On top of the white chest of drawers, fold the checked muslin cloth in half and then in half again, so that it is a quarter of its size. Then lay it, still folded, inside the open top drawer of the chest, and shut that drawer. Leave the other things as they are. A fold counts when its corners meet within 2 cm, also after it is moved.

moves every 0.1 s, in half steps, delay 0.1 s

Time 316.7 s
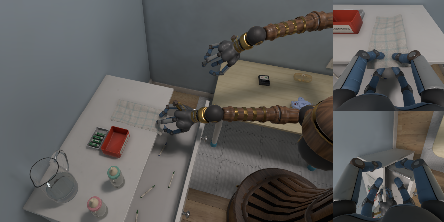C553 R553721493437576518532546417060t500460679i540500679m500540679r460500679e701661500 L492752425419553524483440578035t500527679i529500679m500472680r472500679e654715404

L502504500t500494499i494500499m500507499r507500499
L502504502t500494500i494500500m500507499r507500499
L504502503t500495500i495500500m500507499r507500499
Lt500495500i495500500m500506499r506500499
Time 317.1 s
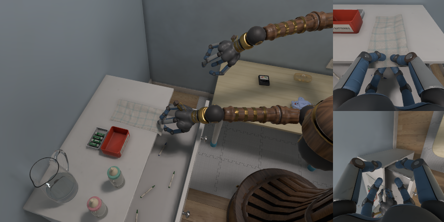C553 R553721493437576518532546417060t500460679i540500679m500540679r460500679e701661500 L492753424419553524483440578023t500520679i524500679m500478679r478500679e654715404

L502502500t500494500i494500500m500506500r505500500
L502500500t500494499i495500500m500505500r505500500
L504500503t500495499i495500500m500505500r505500500
L504500503i494500500
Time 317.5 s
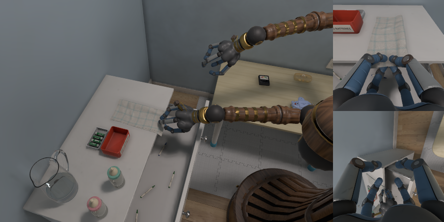C553 R553721493437576518532546417060t500460679i540500679m500540679r460500679e701661500 L493752424419553524483440578010t500515680i517500679m500485679r485500679e655715404

Lt500494497i493500496m500507496r507500496e495510493
L502500502t500486492i482500489m500518489r519501489
L504500503t500481489i476499484m501524484r525501484
L504498501t500485491i481499488m501520488r522502487
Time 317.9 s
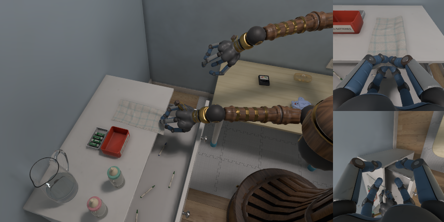C553 R553721493437576518532546417060t500460679i540500679m500540679r460500679e701661500 L493751424419553524483440578002t500511678i513502678m498490677r487498679e655715404

L504496501t500486492i483498489m502517489r520502488
L504492503498500498500t500488493i484498491m502516491r519502489
L503476505496500489500i486497491m502514491r517502489
L506458503495500481500t500489494i487497492m501513492r516502490e472458554
